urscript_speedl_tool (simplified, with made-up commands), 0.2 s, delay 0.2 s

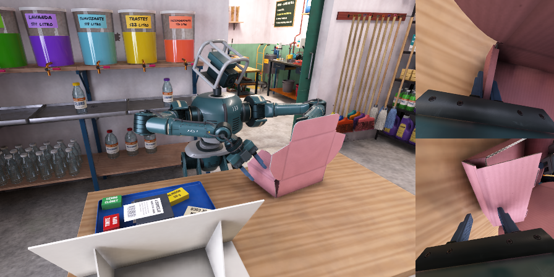R 191 492 805, 64 76 -9, 74 -58 35, 56. L 461 552 912, 20 90 -40, -89 0 -46, 9. Base. Camera 1429, 0 40 92, 100 0 0

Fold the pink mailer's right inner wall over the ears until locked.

right: speedl(in_tool([-0.013, 0.085, 0.055, 0.32, -0.01, -0.16]), a=5)
right: rq_move(108)
left: speedl(in_tool([0.000, 0.000, 0.000, 0.00, 0.00, 0.00]), a=5)
left: rq_move(242)
set_base([0.000, 0.000, 0.00])
